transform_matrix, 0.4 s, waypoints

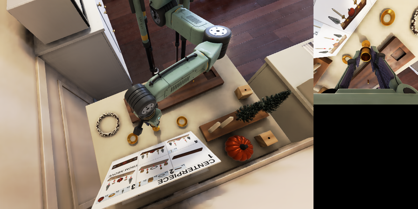R 764 -130 138, 1 0 -100, -58 -82 -1, 26. Base. Camera 932 -61 754, -37 -6 -93, 12 99 -12
matrix: 0.818 -0.576 0.009 0.764 -0.576 -0.818 0.003 -0.130 0.006 -0.007 -1.000 0.138; gripper: 0.026
base: 0.000 0.000 0.000

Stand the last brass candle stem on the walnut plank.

matrix: 0.987 -0.160 0.008 0.671 -0.160 -0.987 0.004 -0.028 0.007 -0.005 -1.000 0.194; gripper: 0.016
